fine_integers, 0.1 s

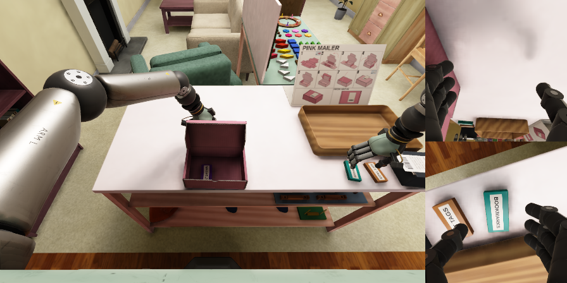R 495 -576 885, -1 0 -100, 20 98 0, 75, tips 0 -47 145, 23 46 147, 0 46 147, -23 46 146. L 665 -13 863, 0 -46 -89, 100 -2 1, 109, tips 0 64 145, 23 -63 147, 0 -63 147, -23 -63 147. Base. Head 0 52. Camera 132 -3 1480, 62 0 -79, 0 -100 0
49530,-57631,88520,-3185,-31181,-55,7532,0,-4732,14505,2303,4575,14675,0,4570,14673,-2303,4591,14650,66531,-1255,86337,19766,19308,-4761,10918,0,6401,14540,2303,-6255,14722,0,-6287,14681,-2303,-6258,14686,0,0,0,-2,9016

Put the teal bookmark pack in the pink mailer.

49546,-57644,88546,-3201,-31209,-30,7575,0,-4703,14501,2303,4534,14673,0,4550,14670,-2303,4570,14647,66522,-1234,86338,19764,19302,-4773,10954,0,6437,14530,2303,-6216,14721,0,-6271,14677,-2303,-6337,14686,-5,-8,-4,-19,9015
